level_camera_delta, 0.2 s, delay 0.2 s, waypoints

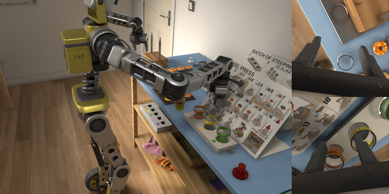R 329 603 980, 0 100 0, -15 0 -99, 52. L -33 546 1625, 12 91 39, 95 0 -30, 72. Base. Camera 716, 0 49 87, 100 0 0

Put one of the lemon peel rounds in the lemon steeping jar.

R489498551500493500500 L500500500500500500500 B500500500
